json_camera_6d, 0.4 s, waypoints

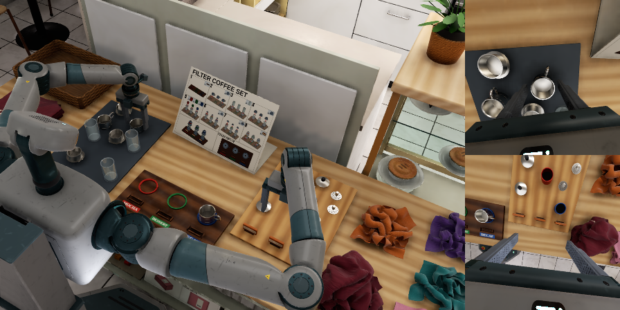R 162 190 1394, -4 68 73, 89 36 -29, 128. L -413 -136 1931, -3 68 73, 92 31 -24, 78. Base. Camera 1381, 3 -68 -73
{"right": {"position": [0.162, 0.190, 1.394], "rotation": [0.463, -0.636, 0.617, 0.885, 0.362, -0.291], "gripper": 0.128}, "left": {"position": [-0.413, -0.136, 1.931], "rotation": [0.387, -0.668, 0.635, 0.921, 0.306, -0.241], "gripper": 0.078}, "base": [0.000, 0.000, 0.000]}

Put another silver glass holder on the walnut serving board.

{"right": {"position": [0.162, 0.190, 1.394], "rotation": [0.464, -0.637, 0.616, 0.885, 0.361, -0.292], "gripper": 0.128}, "left": {"position": [-0.413, -0.136, 1.930], "rotation": [0.395, -0.665, 0.634, 0.918, 0.312, -0.246], "gripper": 0.056}, "base": [0.000, 0.000, 0.000]}
